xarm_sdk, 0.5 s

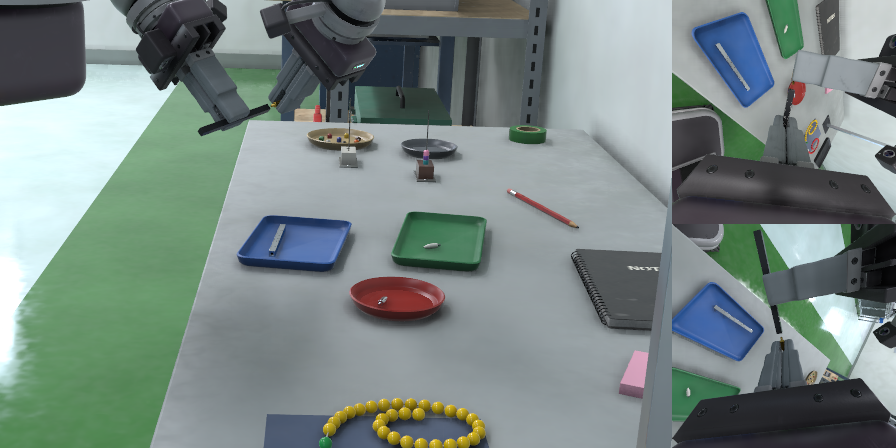R 490 -65 975, 9 66 -75, -8 75 65, 5. L 415 -53 965, 10 -71 -70, -10 -71 70, 6. Camera -375 -872 1201, 73 61 -30, 65 -76 3
right.set_servo_cartesian([489.8, -65.4, 975.4, 138.8, 6.8, 179.8])
right.set_gripper_position(46)
left.set_servo_cartesian([415.1, -52.7, 964.7, 134.9, -8.0, 0.0])
left.set_gripper_position(54)

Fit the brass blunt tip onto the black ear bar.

right.set_servo_cartesian([485.0, -65.3, 974.2, 138.9, 6.7, 179.8])
right.set_gripper_position(0)
left.set_servo_cartesian([415.3, -52.9, 964.7, 134.9, -8.0, 0.0])
left.set_gripper_position(1)
